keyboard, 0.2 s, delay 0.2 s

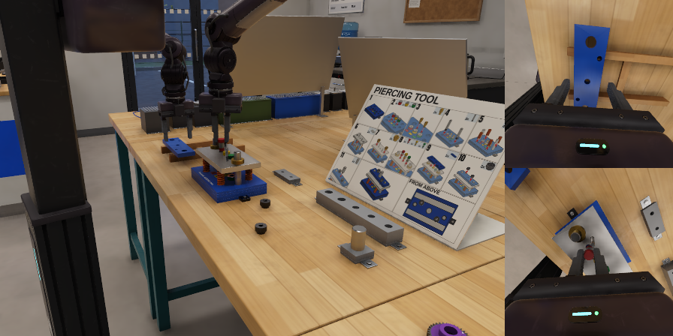R -87 275 1052, -2 100 1, 100 2 -7, 19. L -255 334 1299, 0 100 0, 90 0 44, 72. Base. Camera 403, 0 33 94, 100 1 0

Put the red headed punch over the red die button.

R> a1 f5 x12
